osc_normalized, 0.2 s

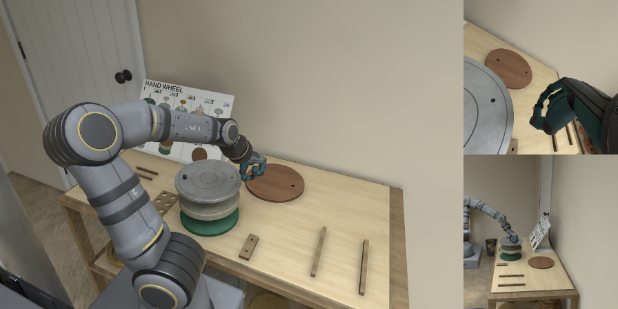R 439 -13 184, 0 0 -100, 81 -59 0, 2, tips 14 27 90, 17 47 92, 5 38 53. Base. Camera -190 -218 701, 77 33 -55, 41 -91 2

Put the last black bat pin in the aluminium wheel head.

[0.036, 0.197, -0.003, 0.003, 0.002, -0.119, 1.00, 0.000, 0.000, 0.000, 0.000, 0.000, 0.000, 0.000, 0.000, 0.000, 0.000, 0.000, 0.000]
